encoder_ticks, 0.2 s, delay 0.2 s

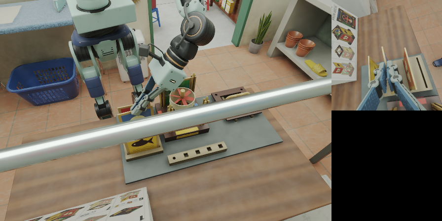R joints -38 60 -36 77 -8 62 -64, 595 -11 979, -3 -64 -77, -99 11 -4, 3. Torso joints 443. Camera 978 -85 1434, -58 26 -77, 42 91 -1
1621,2735,1638,2920,1955,2753,1317,3,443

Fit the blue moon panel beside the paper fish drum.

1555,2601,1621,3050,1866,2668,1218,0,443
